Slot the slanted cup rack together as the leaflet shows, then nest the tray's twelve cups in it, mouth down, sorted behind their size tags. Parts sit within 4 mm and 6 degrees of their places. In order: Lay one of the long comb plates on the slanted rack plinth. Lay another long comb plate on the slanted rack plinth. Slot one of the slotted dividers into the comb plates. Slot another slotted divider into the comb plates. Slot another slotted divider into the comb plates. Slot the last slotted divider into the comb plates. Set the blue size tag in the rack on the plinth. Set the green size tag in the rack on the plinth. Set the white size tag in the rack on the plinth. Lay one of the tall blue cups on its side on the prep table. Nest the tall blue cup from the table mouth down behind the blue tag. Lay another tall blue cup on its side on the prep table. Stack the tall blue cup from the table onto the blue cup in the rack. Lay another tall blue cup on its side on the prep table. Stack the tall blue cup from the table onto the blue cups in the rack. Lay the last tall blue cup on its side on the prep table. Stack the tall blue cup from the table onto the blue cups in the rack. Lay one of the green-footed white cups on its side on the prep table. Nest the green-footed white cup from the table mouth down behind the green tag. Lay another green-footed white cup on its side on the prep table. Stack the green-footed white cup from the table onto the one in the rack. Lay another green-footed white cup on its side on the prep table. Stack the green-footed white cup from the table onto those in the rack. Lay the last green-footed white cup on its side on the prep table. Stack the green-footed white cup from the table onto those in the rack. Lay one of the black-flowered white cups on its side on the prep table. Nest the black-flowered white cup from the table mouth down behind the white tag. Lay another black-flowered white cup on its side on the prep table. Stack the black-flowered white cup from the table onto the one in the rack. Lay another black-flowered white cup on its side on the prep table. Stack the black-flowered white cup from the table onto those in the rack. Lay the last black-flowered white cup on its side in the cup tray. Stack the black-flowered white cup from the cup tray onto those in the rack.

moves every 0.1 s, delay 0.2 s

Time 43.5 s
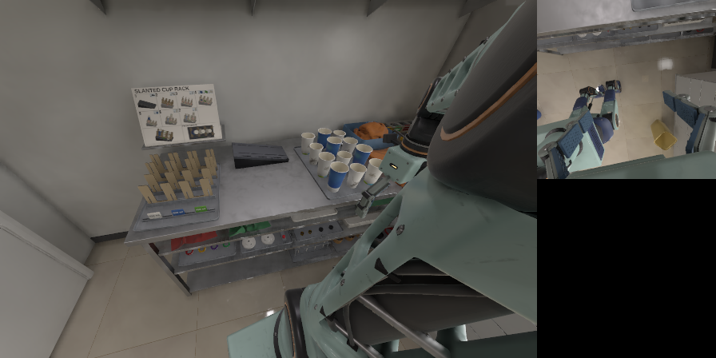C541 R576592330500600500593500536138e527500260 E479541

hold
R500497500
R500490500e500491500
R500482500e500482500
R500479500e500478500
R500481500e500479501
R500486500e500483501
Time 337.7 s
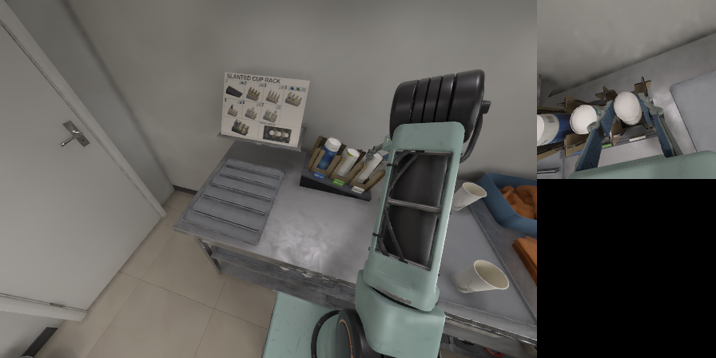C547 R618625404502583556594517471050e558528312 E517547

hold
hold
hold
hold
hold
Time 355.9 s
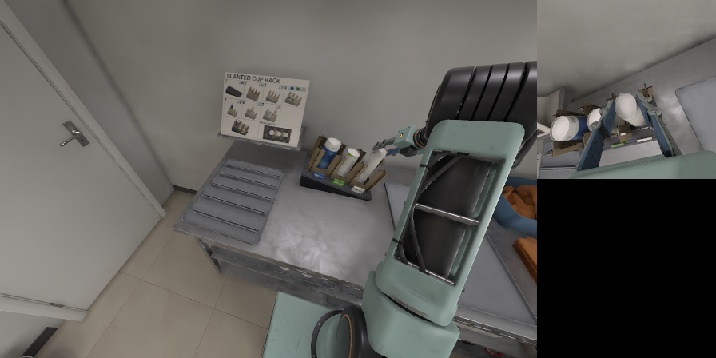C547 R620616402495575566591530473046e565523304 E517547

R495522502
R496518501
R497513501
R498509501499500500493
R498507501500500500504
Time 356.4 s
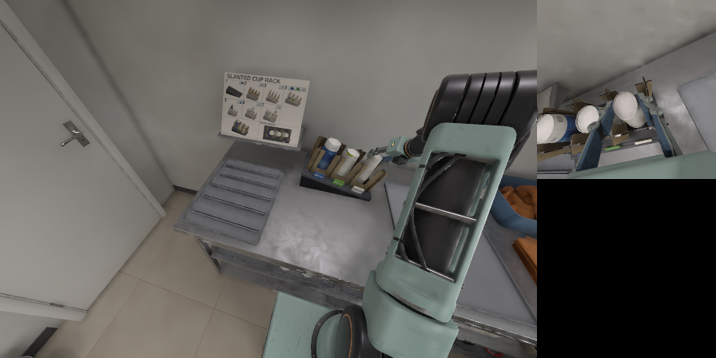C547 R618625403496575567591530472050e567526306 E517547

hold
hold
hold
hold
R500500501500500500500
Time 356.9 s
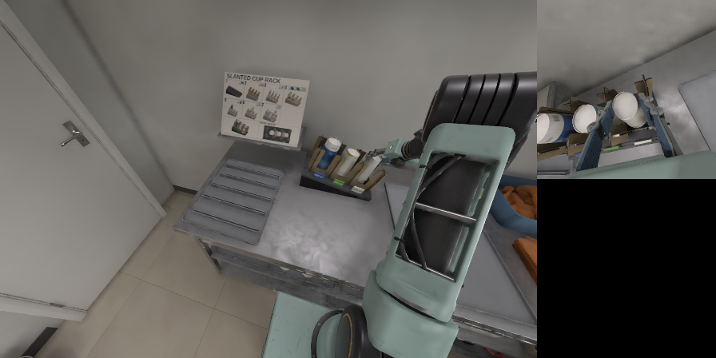C547 R618627403496575566591530472051e567526306 E517547

R500500501
hold
hold
hold
R500501500501500500500
R500504501
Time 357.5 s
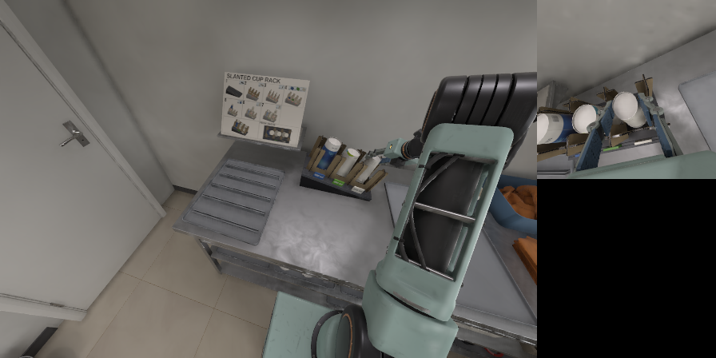C547 R618627403496575566592529472051e567526306 E517547

R499508501501501499500
R498513502
R496516502500500500500
R497517502
R496515502499499501490
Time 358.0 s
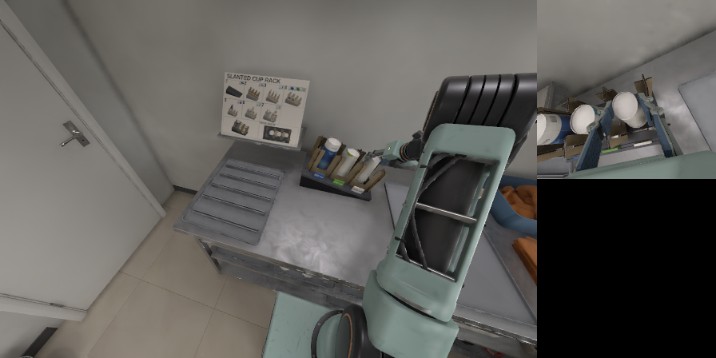C547 R618628403497574567592529472052e567526307 E517547

R497512503
hold
R498509502499500500500
hold
hold
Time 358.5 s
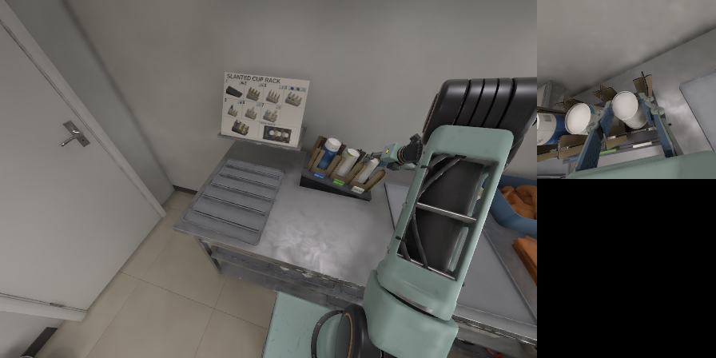C547 R617631403497574568592529473053e568528307 E517547

hold
hold
R498507502499499501524
hold
R499503502500500500500
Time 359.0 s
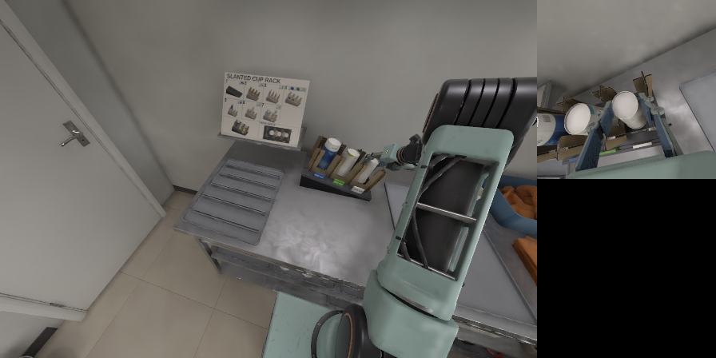C547 R617631403497573568592529472053e568527307 E517547

hold
R500497499
R502492499
R504485499
R507474497500500499500e492491495
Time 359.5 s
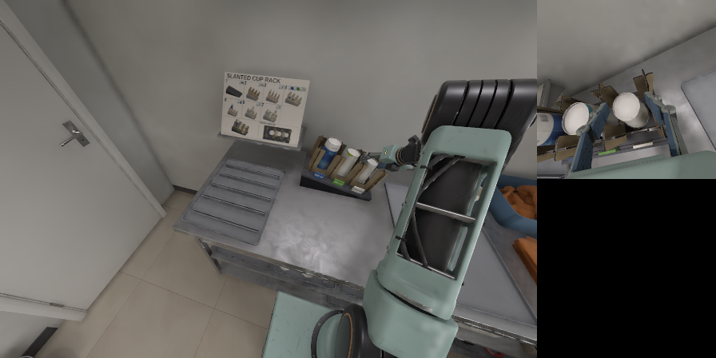C547 R616633403496574567592529473077e568528307 E517547

R510469495499498498500
R516473490495493495500
R523483483491488491500
R528494477487483487500
R532501473485480484500
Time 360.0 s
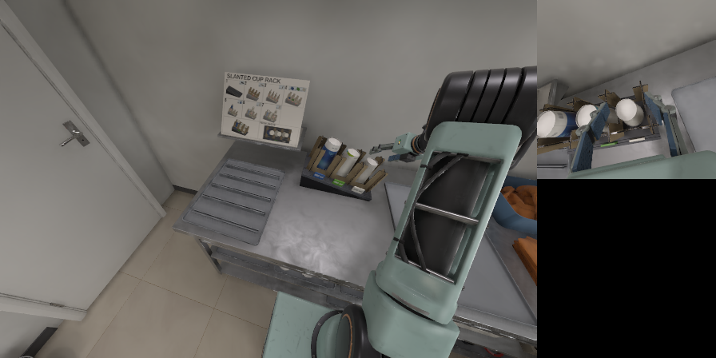C547 R623619400496577564595523478077e566524305 E517547

R534503472483479483500
R534504472483479484500
R533503473483478483500
R533504472484478483500e504513510
R533503472484478483500
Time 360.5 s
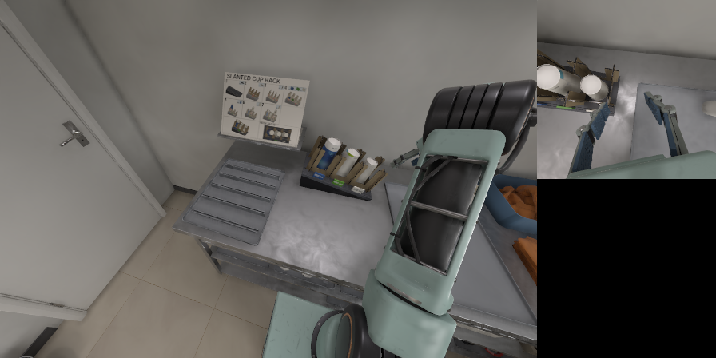C547 R640620385502592538599492514077e570529307 E517547

R534503473483478483500
R535503474483479483500
R538503476484479483500
R542502481484478483500
R546502485483478483500
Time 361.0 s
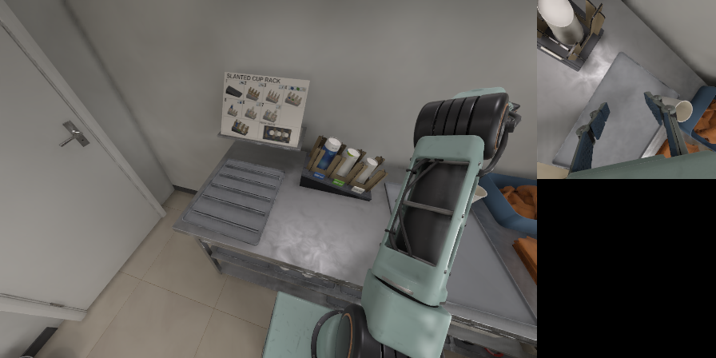C547 R659621371522597513578475557077e573535311 E517547

R549503489483478482500
R552503493484478482500e509523510
R554502495484478482500e512525509
R556502496484478482500e515525506
R556502498485479483500e517526503
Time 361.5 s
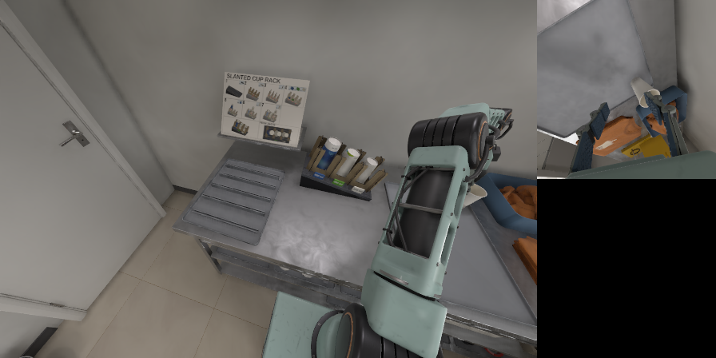C547 R685623364549587499539479590077e578545316 E517547

R552501499486481484500
R540501500489485488500
R526501501493490492500
R512500502498495495500
hold
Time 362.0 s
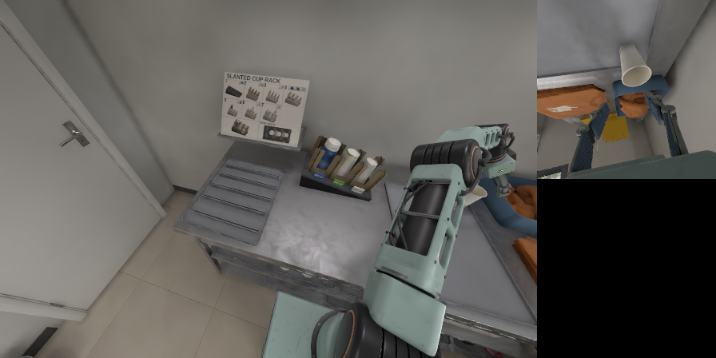C547 R710623363570572499503498600077e587558316 E517547

R500499501
R500500500500500500500
hold
hold
R500504500500500500460
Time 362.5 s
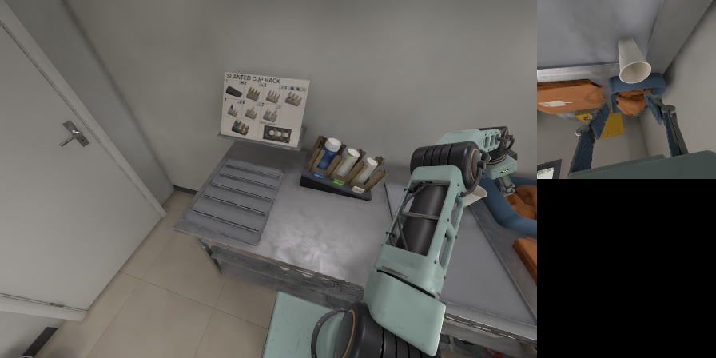C547 R712623363572570500500499600077e588560316 E517547

R501509499500500500460
R503517499501500500460
R504523499501500500461
R504527499
R504526500
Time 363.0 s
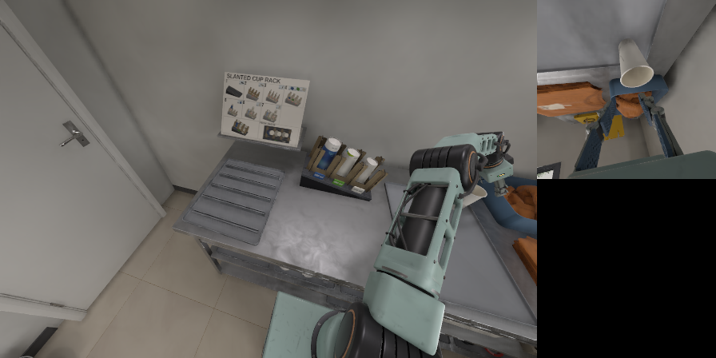C547 R713629363572570501500499600046e589562317 E517547

R505524500
R505521500
R504516500
R503509501
R501504500
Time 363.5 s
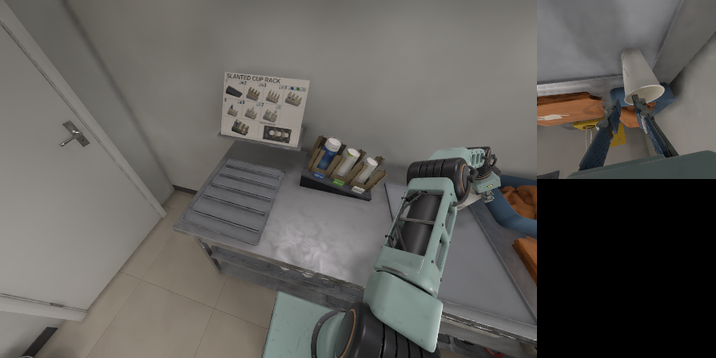C547 R715642363572570500500499600027e592570317 E517547

hold
hold
hold
R500500500500500500473
hold
hold
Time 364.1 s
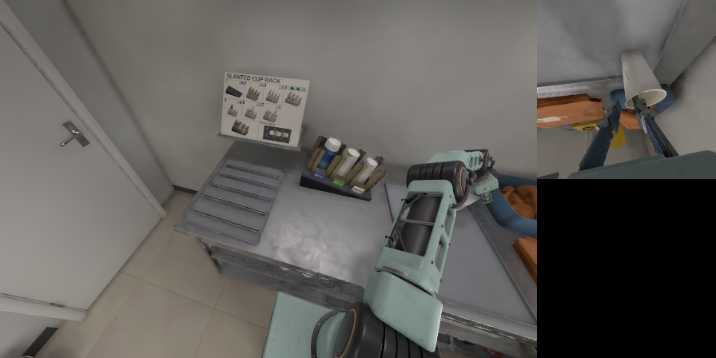C547 R716643363572570501500499600027e593572317 E517547

hold
hold
hold
R500499500
R499494498500501501500
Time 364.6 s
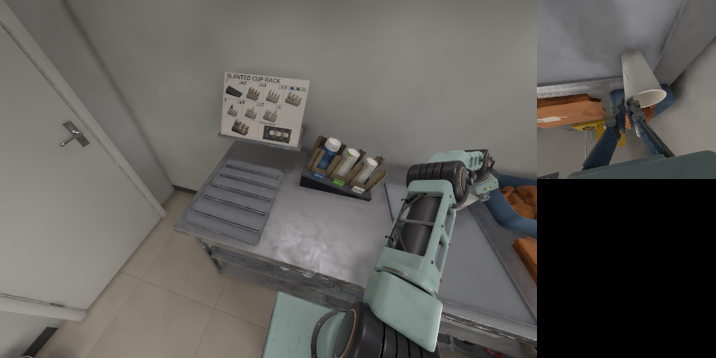C547 R716643363572570501500499600006e593572317 E517547

R496489494501502504500
R489486484504504510500
R482488473507507516500
R476494465509510521500e508463479
R471501460510512526500e513469473
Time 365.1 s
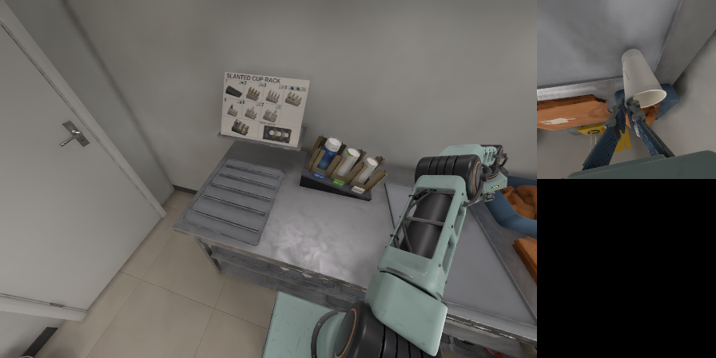C547 R713639358565576501505495600005e594566315 E517547

R469507458511512527500
R469509457511512528500
R468511457511512528500
R468514458511512528500
R469516457511512527500
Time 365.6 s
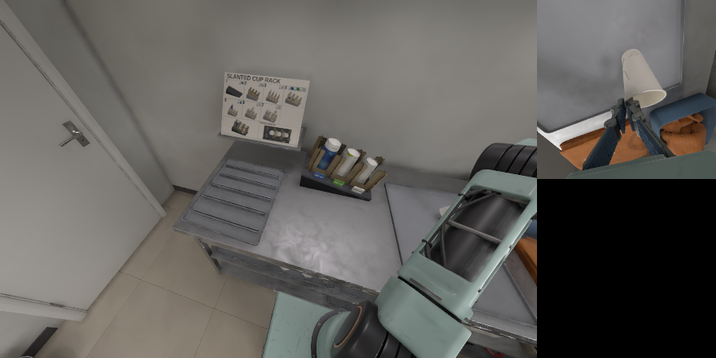C547 R697640336525596508531484594005e600549301 E517547

R469518457511512527500
R469519457511512528500
R469522457511512528500e526519463
R471523459511512526500e525523465
R473524463510511524500
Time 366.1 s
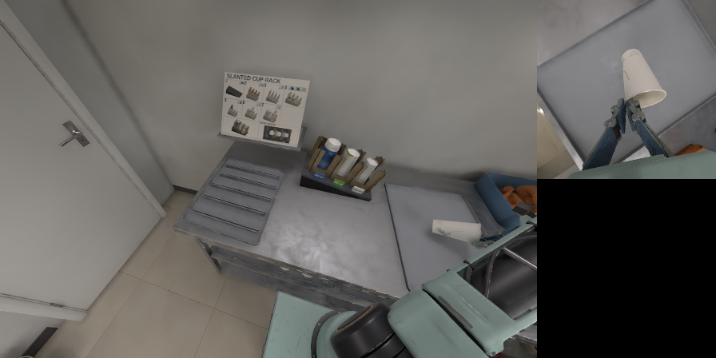C547 R681649314481595526558489581005e613548281 E517547

R480523473507508518500
R487522482505505511500
R494516492502502505500
R498510497
R500506500
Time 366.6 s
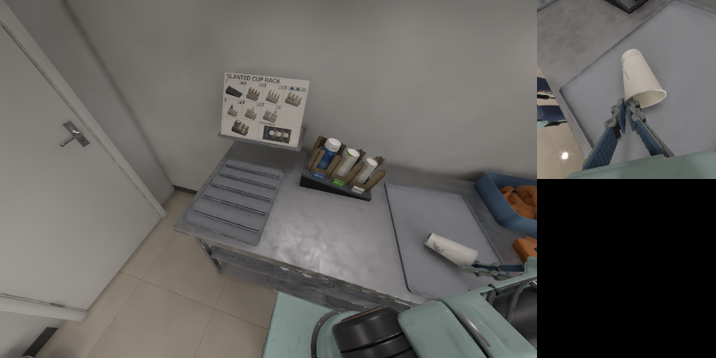C547 R670661299458579544571499570005e623560265 E517547

R500502500500500500500
hold
hold
R500501500500500500540
R500501500500500500540
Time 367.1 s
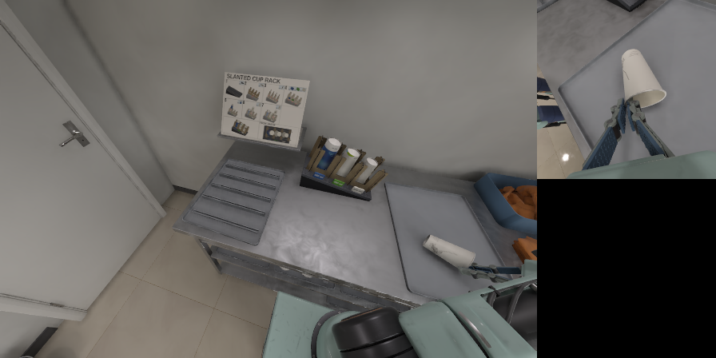C547 R670663299457579544571500570005e624562265 E517547

R500500500500500500540
R500499500500500500540
R500500500500500500540
R500500500500500500540
hold
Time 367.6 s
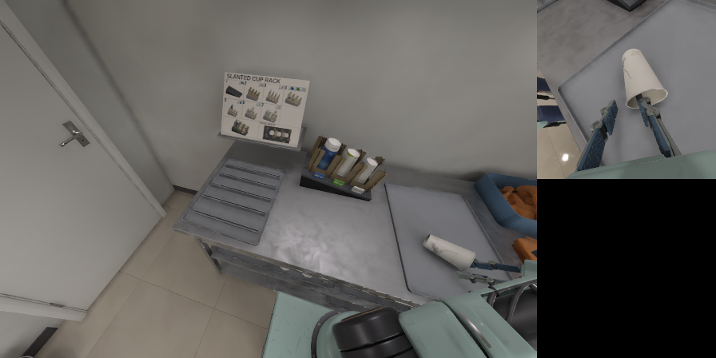C547 R670663298457579544571500570050e624562265 E517547

hold
hold
hold
R502499498498500499500
R506496494495500496500
R511489491490500490500
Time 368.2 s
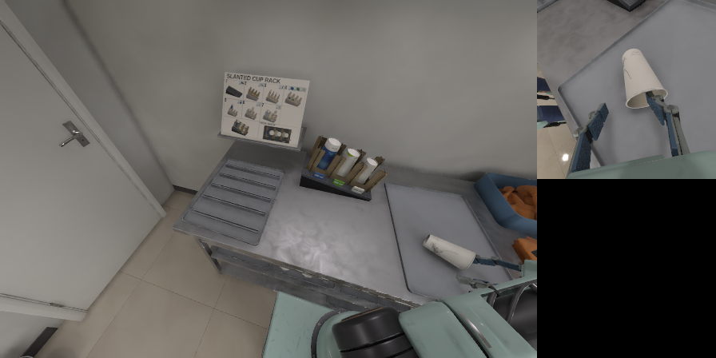C547 R670663298457579543571500570083e624562265 E517547

R516481490485500485500
R516472498481500482500
R511466511480500480500
R500471525480499480500e452461549
R488484534481499482500e449473553
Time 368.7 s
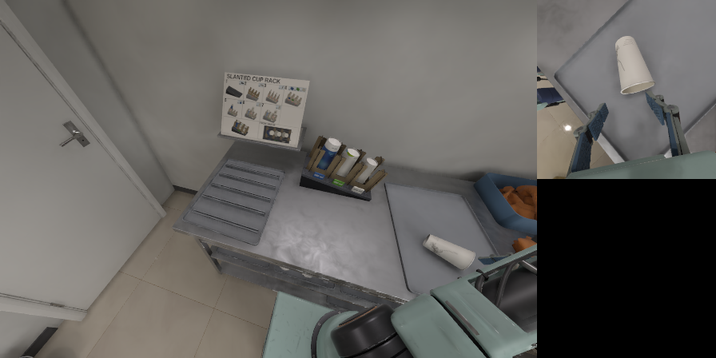C547 R677654296478595522572500570083e616548273 E517547

R480498538481500482500
R475508535479500481500
R473514531478500480500
R472516530478500479500
R474517527478500478500
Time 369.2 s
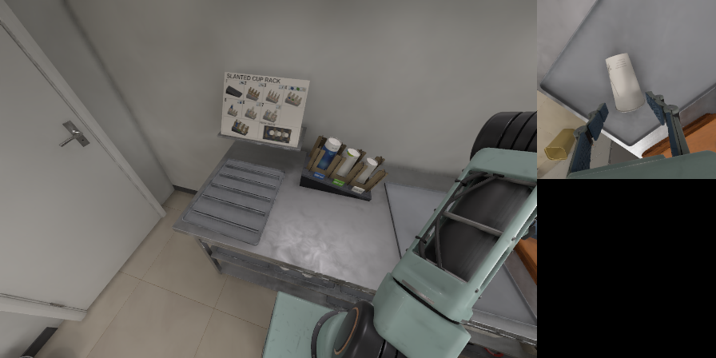C547 R668649313513598487571500570083e589535300 E517547

R477519524478499478500e433557558
R482523519480499480500e440569548
R486526515482500482500e453571534
R491523508486500486500e469562521
R495517504490499490500e481544511
